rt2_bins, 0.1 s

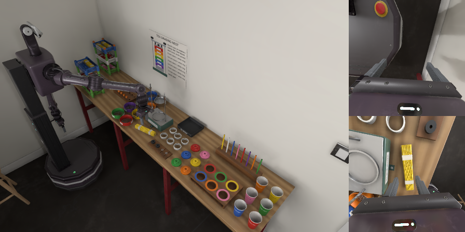R 437 -662 882, 0 0 -100, -97 -24 0, 46. L 74 293 393, 0 0 -100, 0 100 0, 110. Base. Camera -334 -1772 2101, 53 54 -66, 71 -70 0

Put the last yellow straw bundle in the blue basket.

0 128 128 128 128 128 128 149 128 128 128 128 128 128 0 128 128 128
